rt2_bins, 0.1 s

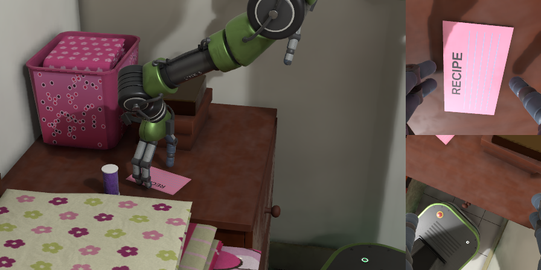R 380 14 264, 25 29 -92, 76 -65 1, 126, tips 0 -75 146, 12 74 147, -12 74 147. L 526 280 24, 0 2 -100, 3 -100 -2, 85, tips 0 51 146, 12 -50 147, -12 -50 147. Camera -257 1325 798, 47 -75 -47, -84 -54 0

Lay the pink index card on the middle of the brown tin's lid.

0 128 128 128 128 128 128 0 128 128 128 128 128 128 128 128 128 128 128 126 128 128 128 83 128 128 128 128 128 128 128 128 128
